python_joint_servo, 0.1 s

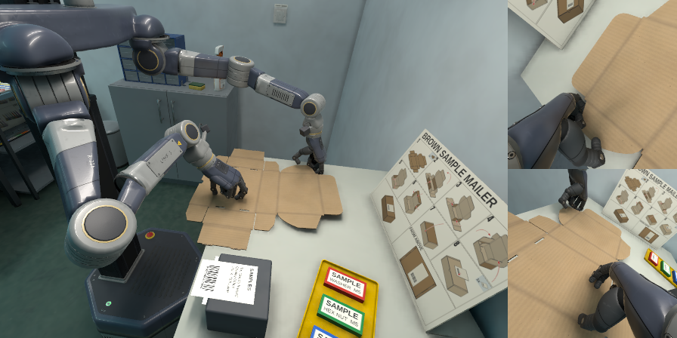R joints 42 59 -105 120 22 -82 85, 396 -57 817, -4 14 -99, 100 0 -4, 58, tips 15 8 124, 23 85 125, 6 78 123, -10 41 62, -21 40 56. L joints 12 82 -96 35 89 -69 6, 638 139 813, -42 14 -90, -86 28 44, 27, tips 16 -18 107, 16 -76 108, 6 -44 74, -10 -40 66, -22 -39 59. Torso joints 522. Base. Camera 523 -642 1319, -7 82 -56, 99 12 6
right.servo_j([0.736, 1.024, -1.828, 2.102, 0.391, -1.431, 1.482])
right.gripper.move(0.058)
right.move_thumb(0.015, 0.008, 0.124)
right.move_index(0.023, 0.085, 0.125)
right.move_middle(0.006, 0.078, 0.123)
right.move_ring(-0.010, 0.041, 0.062)
right.move_little(-0.021, 0.040, 0.056)
left.servo_j([0.209, 1.427, -1.667, 0.606, 1.546, -1.205, 0.097])
left.gripper.move(0.027)
left.move_thumb(0.016, -0.018, 0.107)
left.move_index(0.016, -0.076, 0.108)
left.move_middle(0.006, -0.044, 0.074)
left.move_ring(-0.010, -0.040, 0.066)
left.move_little(-0.022, -0.039, 0.059)
torso.move(0.522)
base.move(0.000, 0.000, 0.000)

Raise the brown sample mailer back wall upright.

right.servo_j([0.724, 1.027, -1.781, 2.037, 0.522, -1.419, 1.422])
right.gripper.move(0.063)
right.move_middle(0.006, 0.087, 0.126)
right.move_ring(-0.010, 0.041, 0.063)
right.move_little(-0.021, 0.040, 0.058)
left.servo_j([0.202, 1.427, -1.665, 0.592, 1.548, -1.206, 0.089])
left.move_thumb(0.016, -0.017, 0.106)
left.move_little(-0.021, -0.039, 0.060)
torso.move(0.521)
